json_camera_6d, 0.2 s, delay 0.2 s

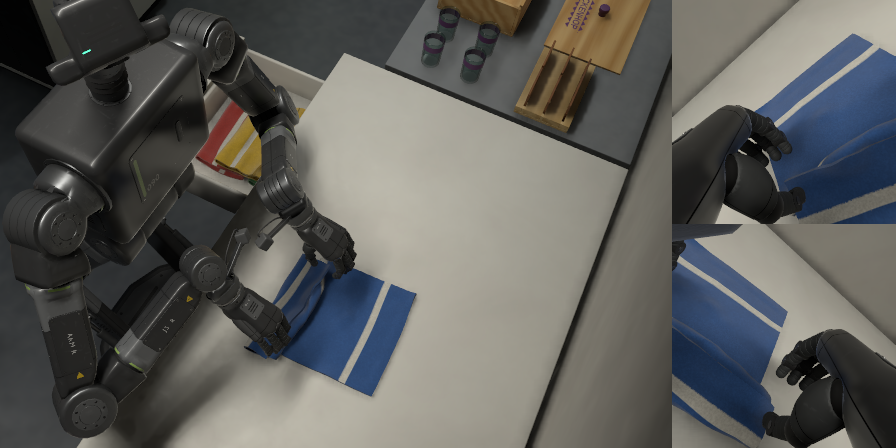R -136 209 1489, 0 52 85, 89 39 -23, 38, tips 15 20 124, 21 73 125, 4 73 125, -12 74 122, -27 75 109. L -21 90 1586, -1 52 85, -89 -39 23, 38, tips 15 -20 124, 21 -73 125, 4 -73 125, -13 -73 121, -27 -76 109. Base. Camera 2287, 4 -50 -87
{"right": {"position": [-0.136, 0.209, 1.489], "rotation": [0.456, -0.758, 0.466, 0.890, 0.391, -0.235], "gripper": 0.038, "thumb": [0.015, 0.020, 0.124], "index": [0.021, 0.073, 0.125], "middle": [0.004, 0.073, 0.125], "ring": [-0.012, 0.074, 0.122], "little": [-0.027, 0.075, 0.109]}, "left": {"position": [-0.021, 0.090, 1.586], "rotation": [-0.449, 0.761, -0.468, -0.894, -0.387, 0.227], "gripper": 0.038, "thumb": [0.015, -0.020, 0.124], "index": [0.021, -0.073, 0.125], "middle": [0.004, -0.073, 0.125], "ring": [-0.013, -0.073, 0.121], "little": [-0.027, -0.076, 0.109]}, "base": [0.000, 0.000, 0.000]}

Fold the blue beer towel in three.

{"right": {"position": [-0.118, 0.205, 1.471], "rotation": [0.451, -0.761, 0.466, 0.892, 0.395, -0.218], "gripper": 0.039, "thumb": [0.015, 0.019, 0.124], "index": [0.021, 0.074, 0.125], "middle": [0.003, 0.073, 0.125], "ring": [-0.013, 0.073, 0.122], "little": [-0.028, 0.076, 0.109]}, "left": {"position": [-0.008, 0.079, 1.565], "rotation": [-0.456, 0.759, -0.465, -0.890, -0.400, 0.220], "gripper": 0.038, "thumb": [0.015, -0.020, 0.124], "index": [0.021, -0.074, 0.125], "middle": [0.004, -0.074, 0.125], "ring": [-0.013, -0.073, 0.121], "little": [-0.028, -0.075, 0.109]}, "base": [0.000, 0.000, 0.000]}
